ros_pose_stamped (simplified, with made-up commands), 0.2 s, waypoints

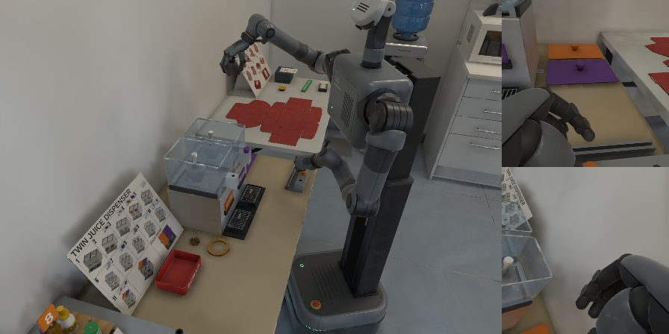R 451 -430 500, 8 2 -100, 98 18 8, 31, tips 16 23 123, 26 70 125, 6 71 124, -13 40 66. L 154 -238 104, -26 -57 -78, -94 33 7, 21, tips 17 -20 124, 26 -72 125, 6 -43 75, -13 -41 66. Base. Camera 644 1095 1115, -14 -79 -59, -99 17 1
right_pose: {position: {x: 0.4509, y: -0.4304, z: 0.5004}, orientation: {x: 0.640, y: 0.767, z: 0.033, w: 0.025}}
right_gripper: {position: 0.0309}
right_thumb: {thumb_x: 0.0162, thumb_y: 0.0231, thumb_z: 0.1231}
right_index: {index_x: 0.0256, index_y: 0.0702, index_z: 0.1246}
right_middle: {middle_x: 0.0056, middle_y: 0.0707, middle_z: 0.1240}
right_ring: {ring_x: -0.0131, ring_y: 0.0400, ring_z: 0.0663}
left_pose: {position: {x: 0.1543, y: -0.2378, z: 0.1043}, orientation: {x: 0.554, y: -0.765, z: 0.164, w: 0.286}}
left_gripper: {position: 0.0206}
left_thumb: {thumb_x: 0.0166, thumb_y: -0.0204, thumb_z: 0.1235}
left_index: {index_x: 0.0258, index_y: -0.0717, index_z: 0.1252}
left_middle: {middle_x: 0.0056, middle_y: -0.0434, middle_z: 0.0745}
left_ring: {ring_x: -0.0132, ring_y: -0.0407, ring_z: 0.0663}
base: {forward: 0.0000, left: 0.0000, turn_left: 0.000}

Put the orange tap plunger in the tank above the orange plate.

right_pose: {position: {x: 0.4510, y: -0.4301, z: 0.4996}, orientation: {x: 0.640, y: 0.767, z: 0.033, w: 0.025}}
right_gripper: {position: 0.0302}
right_thumb: {thumb_x: 0.0164, thumb_y: 0.0233, thumb_z: 0.1231}
right_index: {index_x: 0.0260, index_y: 0.0695, index_z: 0.1245}
right_ring: {ring_x: -0.0132, ring_y: 0.0400, ring_z: 0.0660}
left_pose: {position: {x: 0.1544, y: -0.2378, z: 0.1009}, orientation: {x: 0.554, y: -0.765, z: 0.164, w: 0.285}}
left_gripper: {position: 0.0213}
left_thumb: {thumb_x: 0.0166, thumb_y: -0.0202, thumb_z: 0.1235}
left_index: {index_x: 0.0258, index_y: -0.0718, index_z: 0.1247}
left_middle: {middle_x: 0.0056, middle_y: -0.0434, middle_z: 0.0742}
left_ring: {ring_x: -0.0132, ring_y: -0.0407, ring_z: 0.0664}
base: {forward: 0.0000, left: 0.0000, turn_left: -0.001}
